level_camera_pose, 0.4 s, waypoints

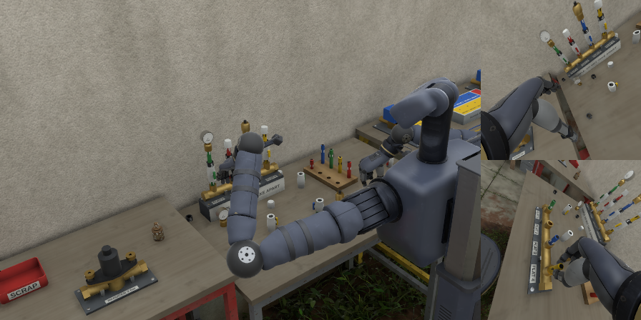R 376 1071 1580, -2 100 0, -99 -2 -12, 3, tips 15 33 124, 16 58 126, 6 45 63, -10 42 56, -22 42 51. L -69 888 1361, 0 100 0, 53 0 -85, 96, tips 15 12 123, 21 -106 124, 4 -106 125, -13 -107 122, -28 -104 102. Base. Camera 1173, -4 50 86, 100 8 0
R594768645498600500401498488003t500500500i500500500m500500500r500500500l500500500 L483722590500600500553500415096t500500500i500500500m500500500r500500500l500500500 B500500500

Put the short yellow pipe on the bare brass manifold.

R594769645498600500401498488005t500498500i499502500r500499500
